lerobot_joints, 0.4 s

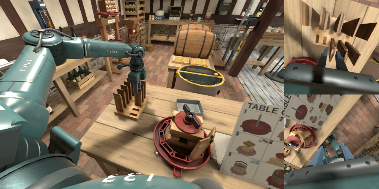R joints 134 63 -95 123 -53 108 -88, 297 -249 369, -1 -1 -100, -46 -89 1, 52. L joints 107 48 -116 86 -78 78 -47, 521 296 157, 1 0 -100, 99 15 1, 26. Torso joints 393. Base. Head 29 40. Camera 104 41 531, 67 37 -64, 48 -88 0
{"right_j1.pos": 134.5, "right_j2.pos": 63.2, "right_j3.pos": -95.2, "right_j4.pos": 123.3, "right_j5.pos": -53.2, "right_j6.pos": 107.8, "right_j7.pos": -87.7, "right_grip.pos": 47, "left_j1.pos": 106.6, "left_j2.pos": 47.7, "left_j3.pos": -115.5, "left_j4.pos": 85.9, "left_j5.pos": -78.0, "left_j6.pos": 77.7, "left_j7.pos": -46.9, "left_grip.pos": 23, "t1.pos": 393.1, "forward.pos": 0.0, "left.pos": 0.0, "turn_left.pos": 0.0, "pan.pos": 28.5, "tilt.pos": 40.1}

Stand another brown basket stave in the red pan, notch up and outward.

{"right_j1.pos": 134.5, "right_j2.pos": 63.2, "right_j3.pos": -95.2, "right_j4.pos": 123.3, "right_j5.pos": -53.2, "right_j6.pos": 107.8, "right_j7.pos": -87.7, "right_grip.pos": 47, "left_j1.pos": 106.6, "left_j2.pos": 47.6, "left_j3.pos": -115.5, "left_j4.pos": 85.8, "left_j5.pos": -77.9, "left_j6.pos": 77.7, "left_j7.pos": -46.9, "left_grip.pos": 0, "t1.pos": 393.1, "forward.pos": 0.1, "left.pos": 0.0, "turn_left.pos": 0.0, "pan.pos": 28.5, "tilt.pos": 40.1}
